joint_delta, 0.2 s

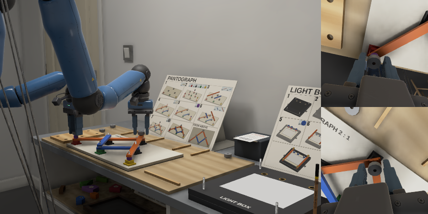R joints -20 14 93 0 -107 -26, 492 -63 906, 0 0 -100, 73 -69 0, 36. L joints -24 -16 126 0 -109 27, 305 117 905, 0 0 -100, 6 -100 0, 35. Torso joints 752. Base. Camera -429 -1256 1248, 64 75 -16, 76 -65 -1

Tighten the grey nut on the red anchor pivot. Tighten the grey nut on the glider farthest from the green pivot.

R500499501499500235464 L500500499500500765465 B500500500
